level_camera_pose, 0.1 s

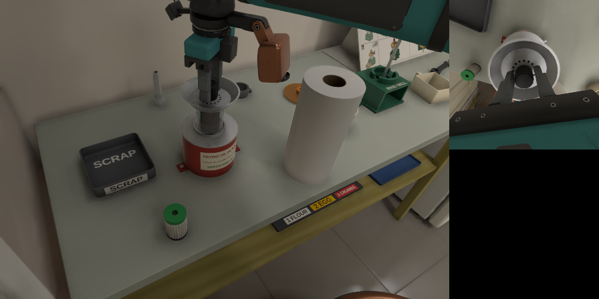R -12 346 522, 0 100 1, 41 -1 91, 36. Camera 541, 3 70 71, 100 -5 0
R497587381500600501541499591036

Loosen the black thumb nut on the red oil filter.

R497587381500600500542500591000
